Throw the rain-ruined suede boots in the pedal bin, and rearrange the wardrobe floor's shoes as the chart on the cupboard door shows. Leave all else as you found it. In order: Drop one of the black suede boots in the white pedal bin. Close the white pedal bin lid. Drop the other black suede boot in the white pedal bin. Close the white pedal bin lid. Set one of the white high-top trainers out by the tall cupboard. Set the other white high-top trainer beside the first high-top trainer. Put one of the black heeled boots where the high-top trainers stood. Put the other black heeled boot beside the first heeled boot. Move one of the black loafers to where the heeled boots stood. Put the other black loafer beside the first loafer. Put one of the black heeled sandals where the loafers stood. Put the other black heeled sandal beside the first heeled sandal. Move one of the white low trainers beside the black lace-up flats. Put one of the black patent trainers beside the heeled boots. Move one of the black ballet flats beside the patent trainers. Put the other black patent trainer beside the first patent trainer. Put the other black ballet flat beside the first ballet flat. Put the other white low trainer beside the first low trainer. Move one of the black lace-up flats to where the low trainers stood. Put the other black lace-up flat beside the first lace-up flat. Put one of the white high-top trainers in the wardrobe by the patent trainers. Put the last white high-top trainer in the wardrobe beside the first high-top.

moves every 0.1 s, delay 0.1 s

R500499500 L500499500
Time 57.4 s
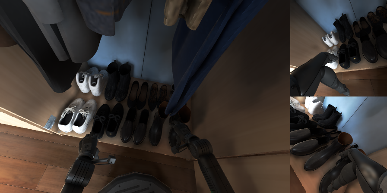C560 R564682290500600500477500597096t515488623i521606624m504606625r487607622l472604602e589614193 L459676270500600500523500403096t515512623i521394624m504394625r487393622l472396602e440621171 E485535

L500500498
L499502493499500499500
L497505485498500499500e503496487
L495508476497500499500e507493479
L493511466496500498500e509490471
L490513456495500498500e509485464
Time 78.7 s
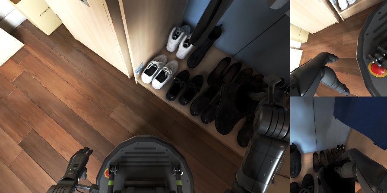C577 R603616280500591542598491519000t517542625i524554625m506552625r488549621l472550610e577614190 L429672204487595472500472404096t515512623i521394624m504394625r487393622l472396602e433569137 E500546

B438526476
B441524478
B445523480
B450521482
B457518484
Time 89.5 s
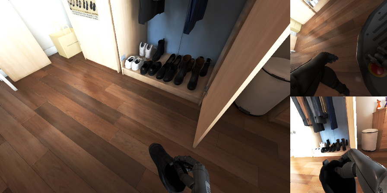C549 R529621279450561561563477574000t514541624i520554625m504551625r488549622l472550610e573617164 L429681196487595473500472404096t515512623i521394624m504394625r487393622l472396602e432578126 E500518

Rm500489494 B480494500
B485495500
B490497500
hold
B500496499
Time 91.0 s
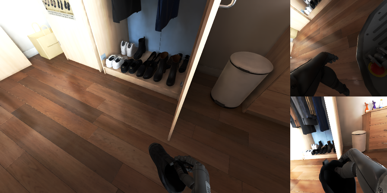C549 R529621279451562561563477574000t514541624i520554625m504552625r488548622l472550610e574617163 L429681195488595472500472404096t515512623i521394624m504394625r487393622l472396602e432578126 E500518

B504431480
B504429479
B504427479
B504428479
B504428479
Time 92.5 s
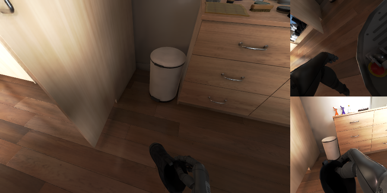C549 R529621279450562561563477574000t514541624i520554625m504552625r488549622l472550610e573617163 L429681195487595472500472404096t515512623i521394624m504394625r487393622l472396602e432578126 E500518

B501491498
hold
hold
hold
hold
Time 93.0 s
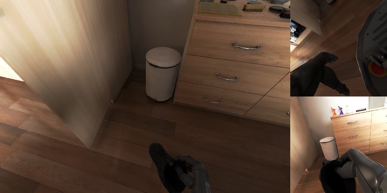C549 R529621279450562561563477574000t514541624i520554625m504552625r488548622l472550610e573617163 L429681195487595472500472404096t515512623i521394624m504394625r487393622l472396602e432578126 E500518

hold
B502499500
B508498501
B516495502
B525492503
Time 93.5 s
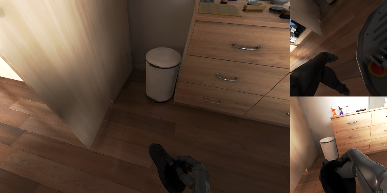C548 R529621279450561561563476574000t514541624i520554625m504552625r488548622l472550610e573617164 L429681196487595473500472404096t515512623i521394624m504394625r487393622l472396602e432578126 E500518

B534490504
B541488505
B548486506
B554484507
B559483507
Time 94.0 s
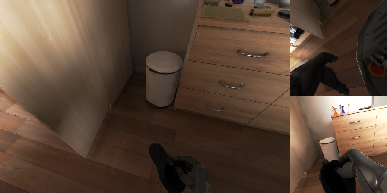C549 R529621279451562561563477574000t514541624i520554625m504552625r488548622l472550610e573617164 L429681196487595473500472404096t515512623i521394624m504394625r487393622l472396602e432578126 E500518

B563482507
B566481508
B567480508
Rt505540476m501490495 B568480508
B567480508
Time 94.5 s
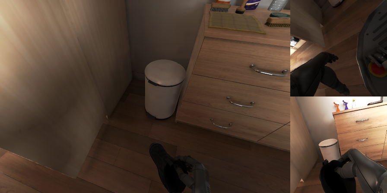C549 R529621279450562561563477574000t514541624i520554625m504552625r488549622l472550610e573617163 L429681195487595472500472404096t515512623i521394624m504394625r487393622l472396602e432578126 E500518

B566480508
B563481508
B559483507
B554485507
B549486506
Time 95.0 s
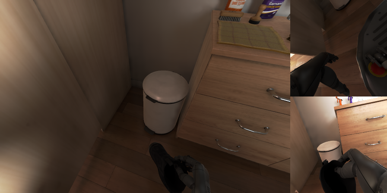C549 R529621279450562561563477574000t515541624i520554625m506552625r488549622l472550610e573617163 L429681195487595472500472404096t515512623i521394624m504394625r487393622l472396602e432578125 E500518

B541487505
B534489504
B526492503
B518495502
B509498501
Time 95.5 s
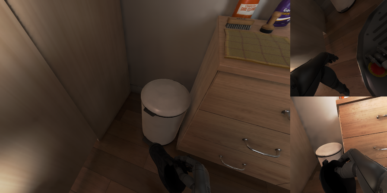C549 R529621278450562561563477574000t515541624i520554625m506552625r488549622l472550610e573617163 L429681195487595472500472404096t515512623i521394624m504394625r487393622l472396602e432578125 E500518

hold
hold
hold
hold
hold
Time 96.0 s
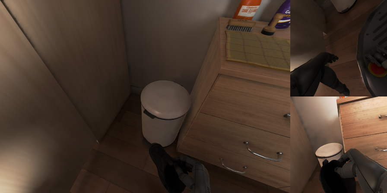C549 R529621279450562561563477574000t515541624i520554625m506552625r488549622l472550610e573617163 L429681195487595472500472404096t515512623i521394624m504394625r487393622l472396602e432578126 E500518

hold
hold
Lt507496501i500497499m500499500
Lt537474501i501491496m500491499r500496499
Lt558443487i503475486m500478495r499487495l497496497
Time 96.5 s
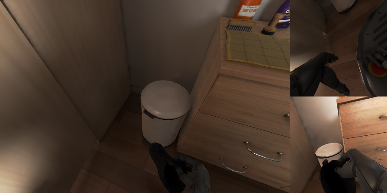C549 R529621279450562561563477574000t515541624i520554625m506552625r488549622l472550610e573617163 L429681195487595472500472404096t516511623i521394624m504394625r487393622l472396602e432578126 E500518

Lt550418467i505470479m500461483r497472485l494491493
Lt510412453i505470475m500465479r496469480l490484486
Lt485438464i503484485r496479484l491484485
Lm500491491r498489489l493487487
Lt487488493i500497496l497495494
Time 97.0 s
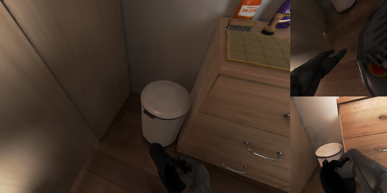C549 R529621279450562561563477574000t515541624i520554625m506552625r488549622l472550610e573617163 L429681195487595472500472404039t570409582i526359601m504351606r484360602l463383592e432578126 E500518

Lt492495498l499497496
L504498505500501500500
L511496514501503499500i500499499e488507506
L518494523502505498500t501500499i500499499e485512509
L522493530503507497500
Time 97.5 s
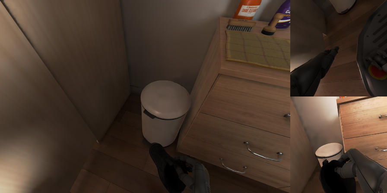C549 R529621279450562561563477574000t515541624i520554625m506552625r488549622l472550610e573617163 L431680198487596473498473404028t556396575i526359600m504347602r483355597l460377585e430579127 E500518

L527492536503508496500t501500500i500499498l500501500
L530490540504509496500t499500500
L530490541504510496500
L530490542504510496500t501500500i500499499
L530491543504510496500t499499500i500499499
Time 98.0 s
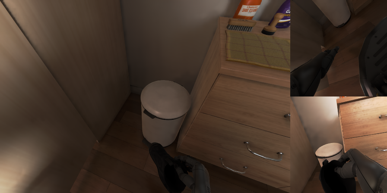C549 R529621279450562561563477574000t515541624i520554625m506552625r488549622l472550610e573617163 L445676217490598481481479404029t557397574i526360601m504347602r483355597l461378585e426592135 E500518

L529491542504510495500t498499500l500500501
L528490542504510495500t501500500i501499498
Rt505540476i500481491m499490495 L528490543504510495500i501498497
L527491544504511495500t501501500
L525490545504512495500l500500499
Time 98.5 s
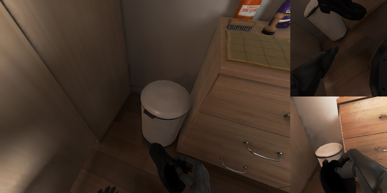C549 R529621279450562561563477574000t515541624i519554625m505552625r488549622l472550610e573617163 L461672241495599489462488408029t557396574i527358599m504347602r483355597l461377586e424610153 E500518

L523490545505512495500t498500500i500499499
Ri501479490 L522491546505512495500
L520491547505513494500
L517491548506513493500l500500501
Ri498481491 L513491548506514493500t500499500e492506551
